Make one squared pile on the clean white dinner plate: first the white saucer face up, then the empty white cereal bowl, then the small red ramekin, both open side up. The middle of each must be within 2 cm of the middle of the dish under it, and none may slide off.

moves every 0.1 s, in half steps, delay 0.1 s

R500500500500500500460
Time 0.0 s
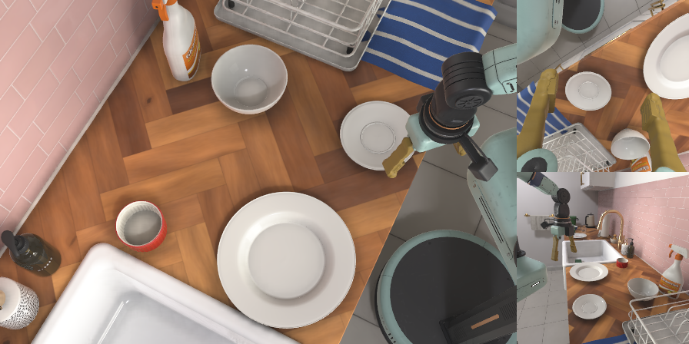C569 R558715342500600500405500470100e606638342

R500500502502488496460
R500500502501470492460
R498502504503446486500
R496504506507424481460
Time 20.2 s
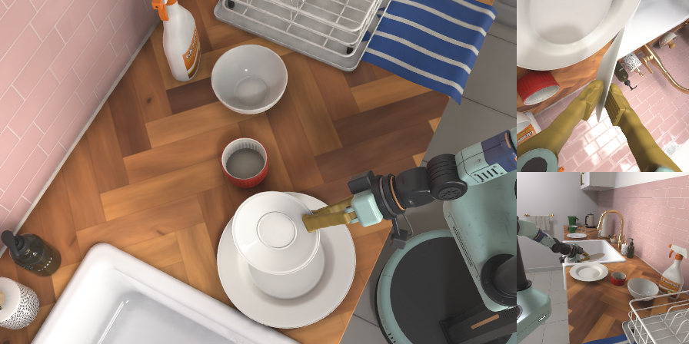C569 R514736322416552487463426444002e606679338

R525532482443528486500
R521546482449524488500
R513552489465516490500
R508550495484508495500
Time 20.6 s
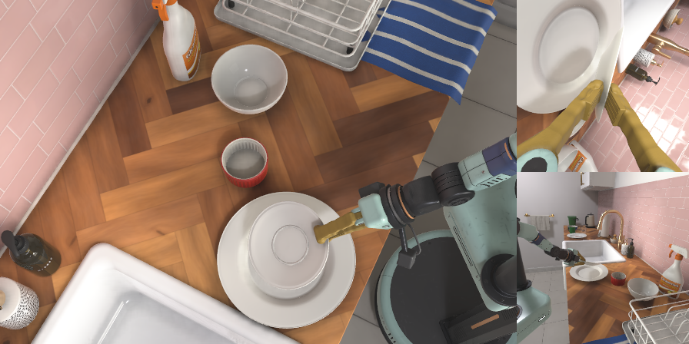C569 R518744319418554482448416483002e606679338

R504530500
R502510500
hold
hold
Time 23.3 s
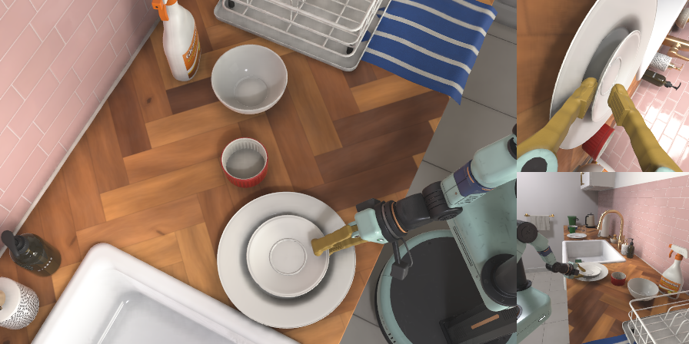C569 R519761319418554482447416488016e592685335

R531456508
R525436512500502500520
R506424532500508494500
R484428557501516488500
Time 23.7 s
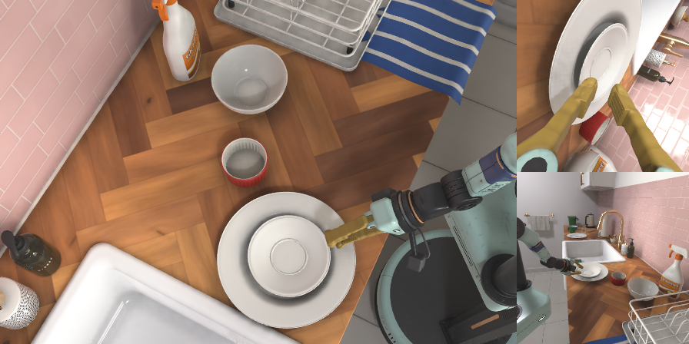C569 R525751321418555483446416488016e602680337

R462452585503526484500
R448478608503532482500
R447490622503534480500
R455492628501532480500
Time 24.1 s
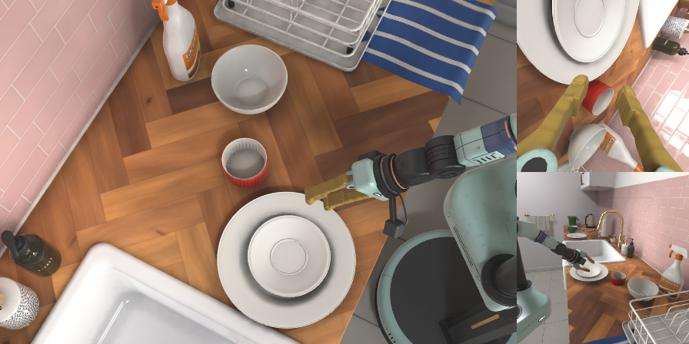C569 R517743338424565498435424499036e606678341

R466492635499532480500
R472494636499534480500
R480494638499534482500
R488494635499534482500
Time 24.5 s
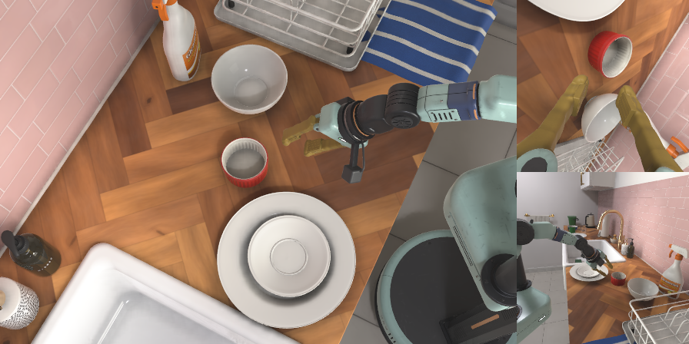C569 R509741365436576512426435516036e597683347

R495498627499530484500
R498504612497526486500
R496520583497520490500
R492532553500512494500
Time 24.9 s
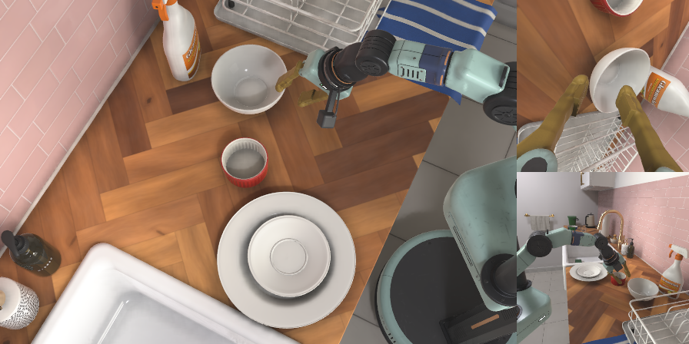C569 R508742390448583520423444532036e587692356

R492526525
hold
hold
hold
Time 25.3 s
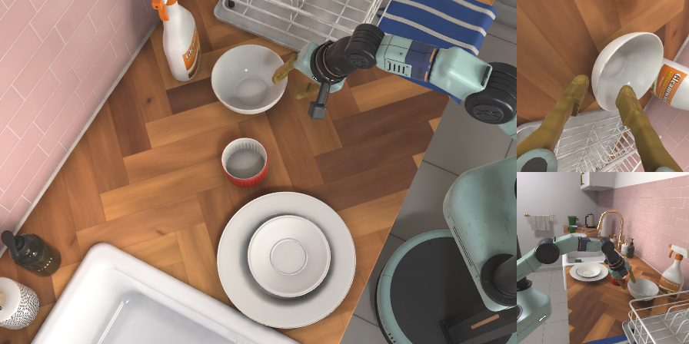C569 R507746394450584522423446535036e583698360

R502500502
R500502502
R494516502
R488534505
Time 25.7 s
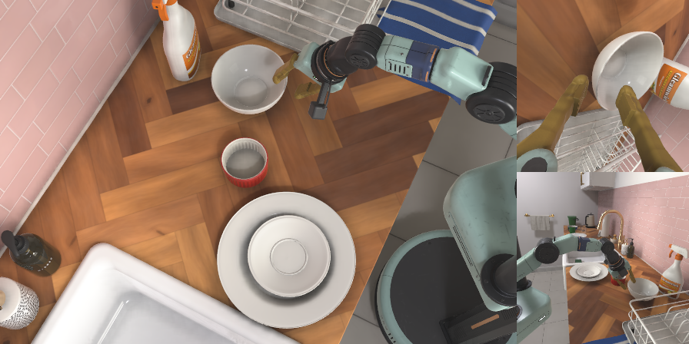C569 R507747394450584522424446535036e583697360

R484546507
R484550507
R484546507
R486536505
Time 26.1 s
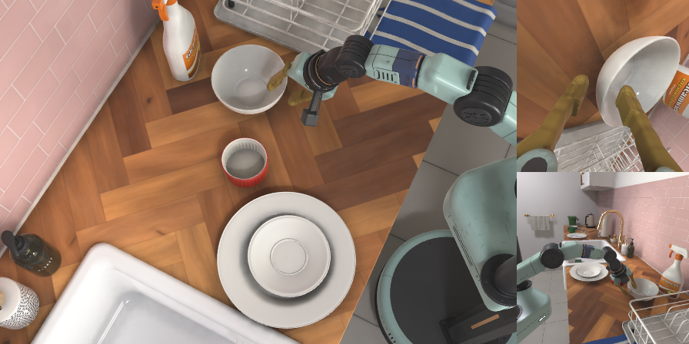C569 R504756396451584522423446535036e580702361

R494522502
R498508502
hold
R502498500500500500464
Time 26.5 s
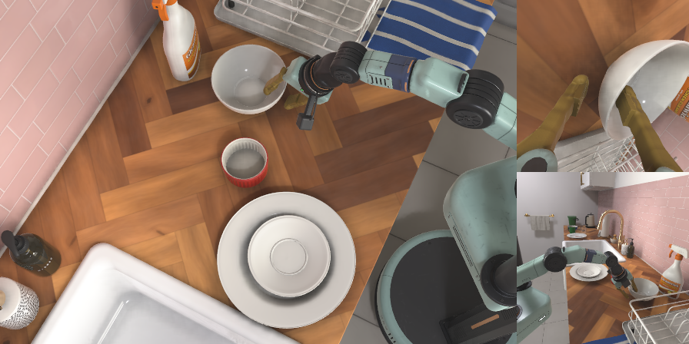C569 R502760396450584522424446534036e578706362

hold
R500500500
hold
hold
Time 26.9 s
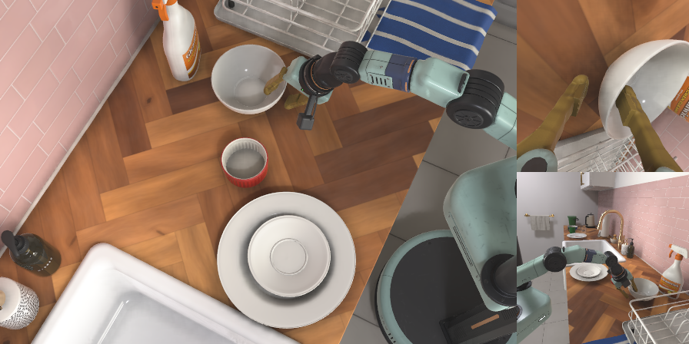C569 R502760396450584522423446534036e578706362

hold
hold
hold
hold
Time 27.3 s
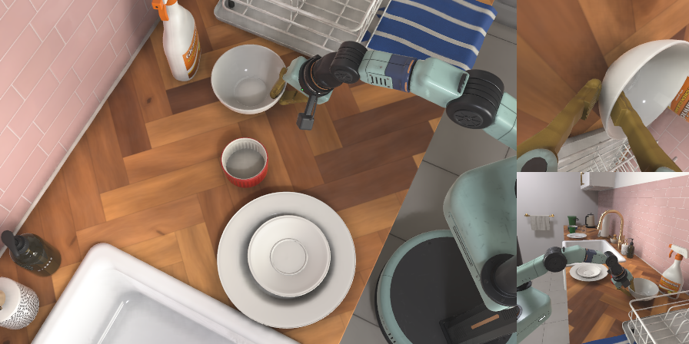C569 R502760396450584522424446535006e578706362

hold
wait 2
R504476498
R508450495
R512424493
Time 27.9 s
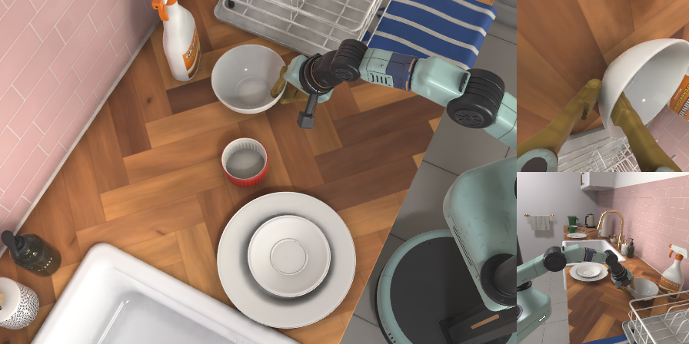C569 R503758396451584522423446535006e578705362

R513410485502498502500
R509416455502486504500
R502438422500472504500
R500466392500462504500
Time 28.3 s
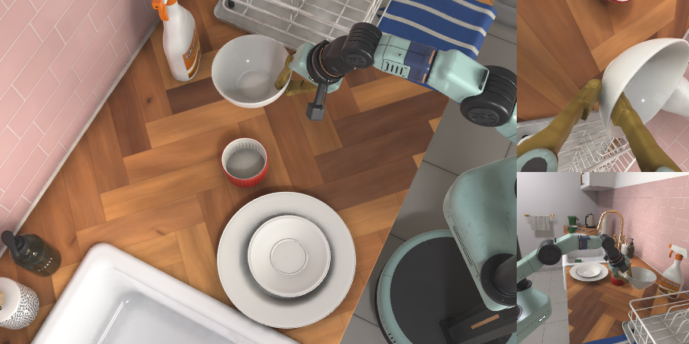C569 R505742389449584519421446529006e581699359

R501484376500454504500
R509494369500450504500
R515496371498450504500
R523498372498450504500
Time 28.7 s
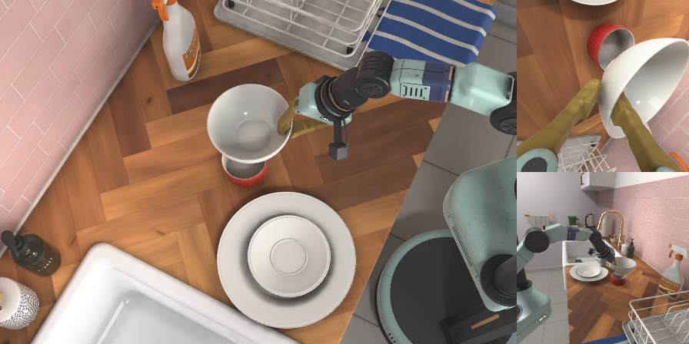C569 R506739364444583502417444502006e587690351

R531498373498448504500
R539496375498446504500
R546500380498448502500
R545520401498454502500
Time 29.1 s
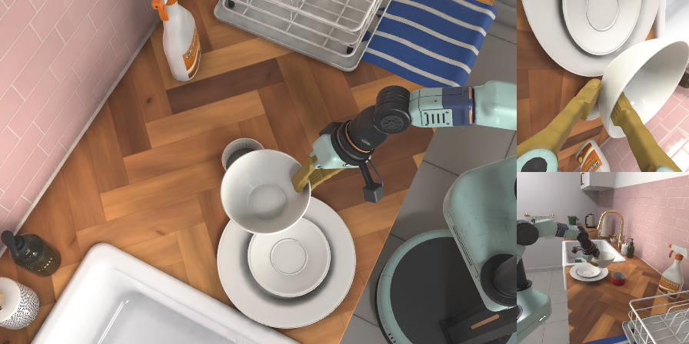C569 R512739338446582481423443472006e594684345

R539542423496464502500
R523552458498478502500
R509550485
R502530498
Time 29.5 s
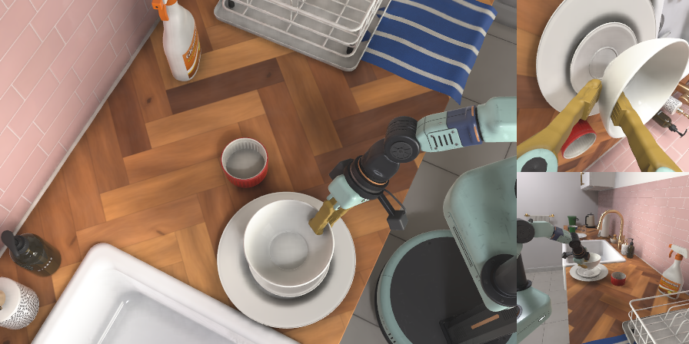C569 R518748324451581469432442456006e596683342

hold
hold
hold
R502498500498500502500
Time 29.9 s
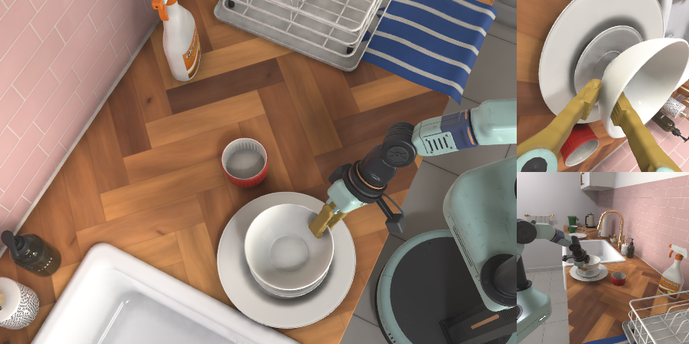C569 R518751324451582469432442456006e595683342

hold
hold
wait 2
R500496500498500502500
R502494500
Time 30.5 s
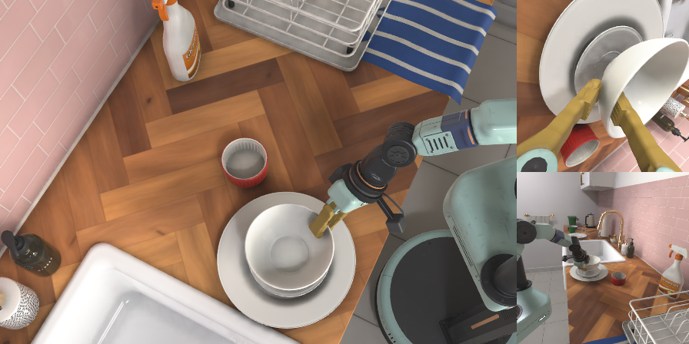C569 R518751324451581468432442456006e595683342

hold
hold
hold
R500510502
R498524502498500500500
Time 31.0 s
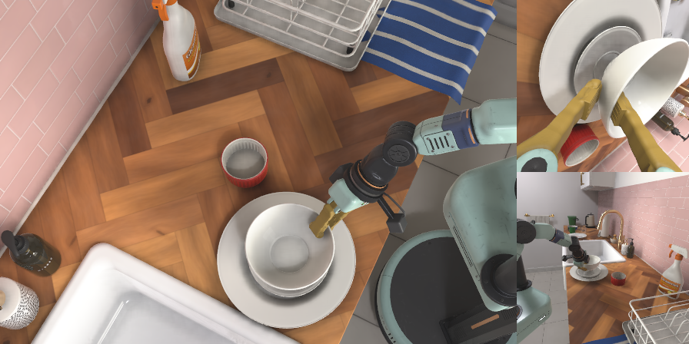C569 R519751324451581468432441456006e595683342

R498530502496500500500
R498526502
R500514502
hold
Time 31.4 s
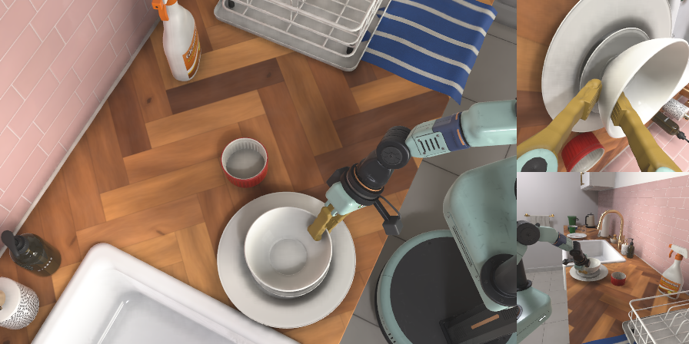C569 R518757324451581467432441457006e592685343

hold
hold
hold
R500500500500500500520
hold
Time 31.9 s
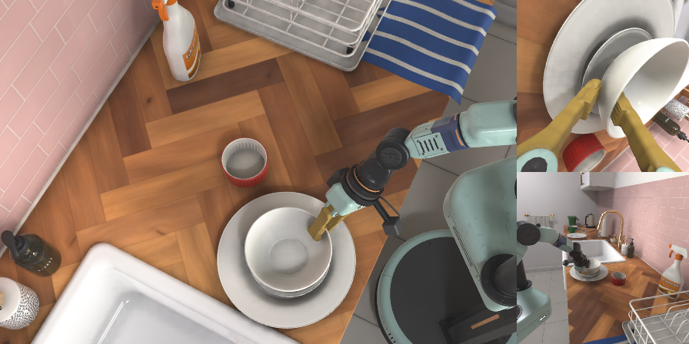C569 R518757324451581467432441457006e592685343

hold
hold
hold
hold
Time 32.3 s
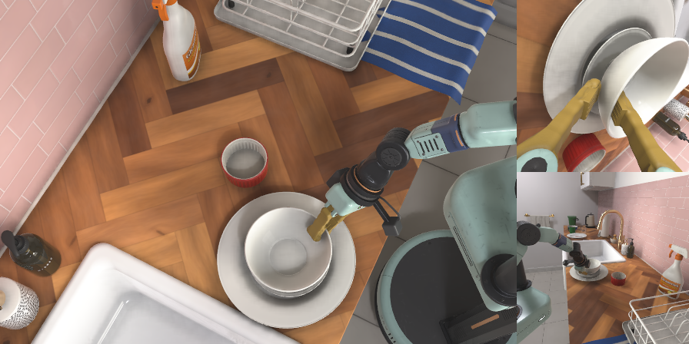C569 R518757324451581467432441457016e592685342

hold
hold
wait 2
R508478503
R515456509
